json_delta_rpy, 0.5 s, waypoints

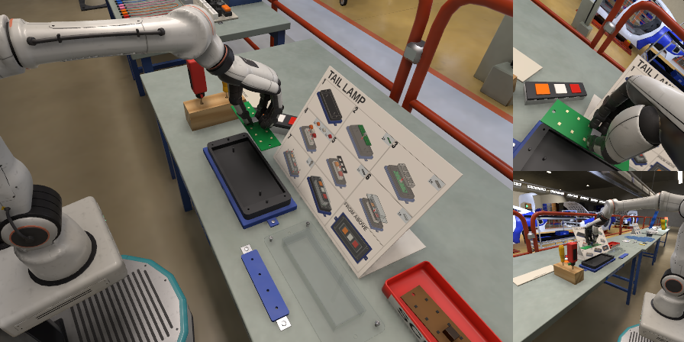R 616 -92 1017, 3 0 -100, 99 -16 3, 11, tips 21 51 176, 30 83 178, 6 84 178, -17 78 172, -39 80 155. Base. Camera 230 -675 1533, 39 58 -72, 83 -56 0

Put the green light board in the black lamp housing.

{"arm": {"position": {"x": -52.0, "y": -36.9, "z": -76.0}, "rotation": {"roll": -0.3, "pitch": 0.6, "yaw": 0.0}, "grip": 0.00, "thumb": {"thumb_x": 1.0, "thumb_y": 10.0, "thumb_z": -3.0}, "index": {"index_x": -0.4, "index_y": -6.9, "index_z": -2.1}, "middle": {"middle_x": 0.0, "middle_y": -5.0, "middle_z": -3.0}, "ring": {"ring_x": 0.0, "ring_y": -0.2, "ring_z": -0.1}, "little": {"little_x": 0.0, "little_y": -0.1, "little_z": 0.0}}, "base": {"forward": -0.1, "left": -0.1, "turn_left": 0.0}}
